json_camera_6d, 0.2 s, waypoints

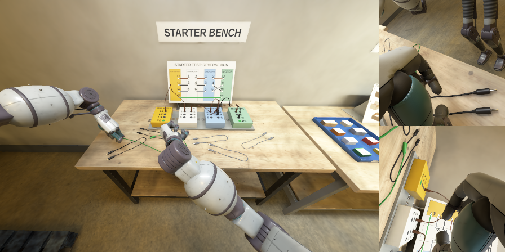R -45 10 644, 47 -26 84, -84 -42 34, 11, tips 24 36 133, 26 81 135, 9 54 92. L -413 78 714, -2 73 69, -88 -34 34, 11, tips 24 -36 133, 26 -81 135, 9 -54 92. Base. Head 0 43. Camera 622, 0 -73 -68
{"right": {"position": [-0.045, 0.010, 0.644], "rotation": [-0.267, 0.867, 0.420, -0.840, -0.424, 0.340], "gripper": 0.011, "thumb": [0.024, 0.036, 0.133], "index": [0.026, 0.081, 0.135], "middle": [0.009, 0.054, 0.092]}, "left": {"position": [-0.413, 0.078, 0.714], "rotation": [-0.483, 0.597, -0.640, -0.875, -0.343, 0.340], "gripper": 0.011, "thumb": [0.024, -0.036, 0.133], "index": [0.026, -0.081, 0.135], "middle": [0.009, -0.054, 0.092]}, "base": [0.000, 0.000, 0.000], "head": [-0.002, 0.750]}

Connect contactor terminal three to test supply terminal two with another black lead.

{"right": {"position": [-0.090, 0.036, 0.637], "rotation": [-0.265, 0.879, 0.396, -0.844, -0.410, 0.345], "gripper": 0.011, "thumb": [0.024, 0.036, 0.133], "index": [0.026, 0.081, 0.135], "middle": [0.009, 0.054, 0.092]}, "left": {"position": [-0.426, 0.104, 0.733], "rotation": [-0.505, 0.548, -0.667, -0.862, -0.351, 0.365], "gripper": 0.011, "thumb": [0.024, -0.036, 0.133], "index": [0.026, -0.081, 0.135], "middle": [0.009, -0.054, 0.092]}, "base": [0.000, 0.000, 0.000], "head": [0.000, 0.750]}
